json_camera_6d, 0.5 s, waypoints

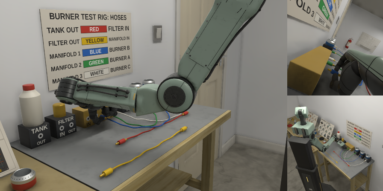R -153 96 1055, 8 79 61, 63 -52 58, 0, tips 22 42 127, 25 68 129, 8 54 76, -13 51 67. Base. Camera 383, -2 -97 -25
{"arm": {"position": [-0.153, 0.096, 1.055], "rotation": [-0.771, -0.343, 0.537, 0.632, -0.515, 0.579], "gripper": 0.000, "thumb": [0.022, 0.042, 0.127], "index": [0.025, 0.068, 0.129], "middle": [0.008, 0.054, 0.076], "ring": [-0.013, 0.051, 0.067]}, "base": [0.000, 0.000, 0.000]}

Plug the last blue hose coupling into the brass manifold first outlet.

{"arm": {"position": [-0.167, 0.095, 1.065], "rotation": [-0.786, -0.331, 0.523, 0.614, -0.524, 0.591], "gripper": 0.000, "thumb": [0.028, 0.065, 0.114], "index": [0.029, 0.046, 0.116], "middle": [0.008, 0.054, 0.076], "ring": [-0.013, 0.051, 0.067]}, "base": [0.001, 0.000, 0.001]}
